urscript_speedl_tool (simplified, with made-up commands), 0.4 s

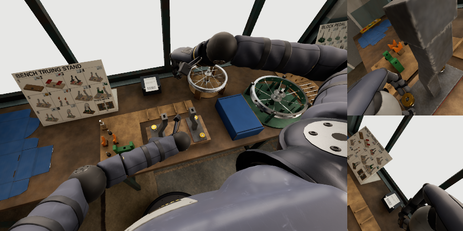R 10 395 439, -14 98 15, -66 -21 73, 0, tips 14 38 124, 19 49 125, 6 44 68, -10 41 60, -22 40 55. L -75 709 283, 1 99 17, 100 0 -8, 33, tips 15 -23 124, 24 -70 125, 6 -71 125, -10 -40 66, -22 -39 59. Base. Head -27 57. Camera 773, 0 84 55, 100 0 0

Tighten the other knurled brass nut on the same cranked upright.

right: speedl(in_tool([0.000, 0.000, 0.000, 0.00, 0.00, 0.00]), a=5)
right: rq_move(254)
right: set_thumb([0.000, 0.000, 0.000])
right: set_index([0.000, 0.000, 0.000])
right: set_middle([0.000, 0.000, 0.000])
right: set_ring([0.000, 0.000, 0.000])
right: set_little([0.000, 0.000, 0.000])
left: speedl(in_tool([0.002, -0.002, 0.001, -0.02, 0.00, 0.02]), a=5)
left: rq_move(192)
left: set_thumb([0.000, -0.010, 0.000])
left: set_index([0.000, 0.012, 0.000])
left: set_middle([0.002, 0.010, 0.000])
left: set_ring([0.000, 0.000, 0.000])
left: set_little([0.000, 0.000, 0.000])
set_base([0.000, 0.000, 0.000])
set_head([0.00, 0.00])
